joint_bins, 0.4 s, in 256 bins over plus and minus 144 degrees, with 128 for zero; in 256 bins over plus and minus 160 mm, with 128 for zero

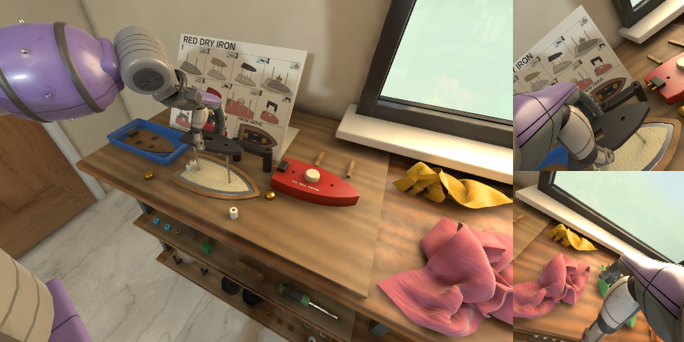R joints 99 60 -44 134 64 -100 60, 462 -202 218, 0 0 -100, 100 0 0, 96, tips 15 -12 123, 21 106 124, 4 106 125, -13 107 122. L joints 119 99 -85 124 65 -63 45, 440 424 150, 0 2 -100, -97 -24 -1, 52, tips 15 -12 124, 23 -79 126, 6 -79 126, -10 -43 56. Torso joints 331. Base. Head 41 43. Camera 175 54 456, 55 48 -68, 65 -76 0

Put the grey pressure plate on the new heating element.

128 128 128 128 128 128 128 255 128 128 128 128 128 128 128 128 128 128 128 128 127 128 127 128 127 130 128 99 128 128 128 128 128 128 128 128 128 128 128 128 128 128 128 128 128 128
